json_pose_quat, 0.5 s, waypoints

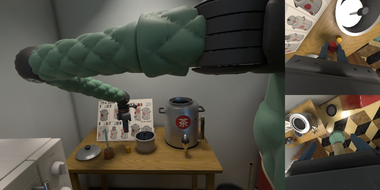R 687 1 704, 0 0 -100, 0 -100 0, 110. L 583 691 141, 1 1 -100, -76 -65 -1, 27. Base. Camera -262 317 595, 93 27 -25, 26 -96 -8
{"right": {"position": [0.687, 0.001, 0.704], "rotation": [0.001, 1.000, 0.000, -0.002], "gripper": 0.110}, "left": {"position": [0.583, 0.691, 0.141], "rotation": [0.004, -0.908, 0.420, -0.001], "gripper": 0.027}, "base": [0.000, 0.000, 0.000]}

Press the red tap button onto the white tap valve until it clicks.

{"left": {"position": [0.573, 0.500, 0.201], "rotation": [0.001, -0.967, 0.255, 0.000], "gripper": 0.000}}
